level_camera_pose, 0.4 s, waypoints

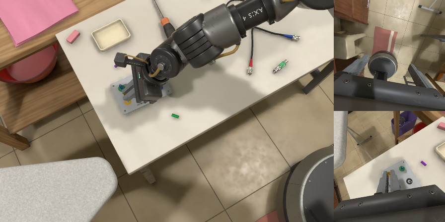R -121 788 300, -57 82 -9, -16 0 99, 7. L 300 724 -232, 0 100 0, -49 0 87, 110. Camera 1671, -2 95 30, 100 2 0
R470697325443582491484500599007 L575681192500600500451500587110

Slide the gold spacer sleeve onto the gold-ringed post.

R470698325444582491484500599000
